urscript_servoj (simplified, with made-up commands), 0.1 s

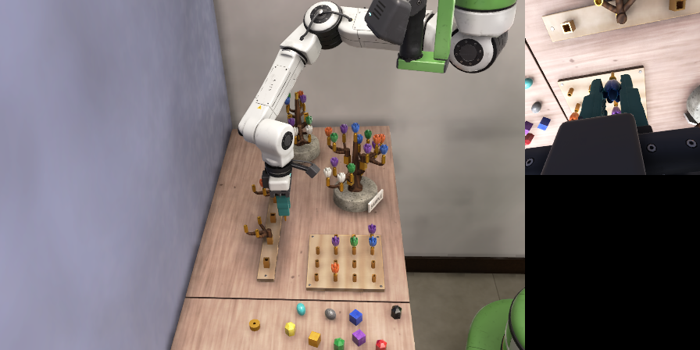R joints 10 93 -121 89 -85 59 -121, 735 249 165, -2 0 -100, 29 -96 0, 20. Torso joints 537. Base. Camera 246 1300 1149, 37 -71 -60, -92 -39 -10
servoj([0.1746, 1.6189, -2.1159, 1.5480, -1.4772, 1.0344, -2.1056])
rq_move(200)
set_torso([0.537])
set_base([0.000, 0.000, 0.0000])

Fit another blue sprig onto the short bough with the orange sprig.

servoj([0.2241, 1.6046, -2.1034, 1.4319, -1.4335, 1.0581, -2.2763])
rq_move(255)
set_base([0.000, 0.000, 0.0002])
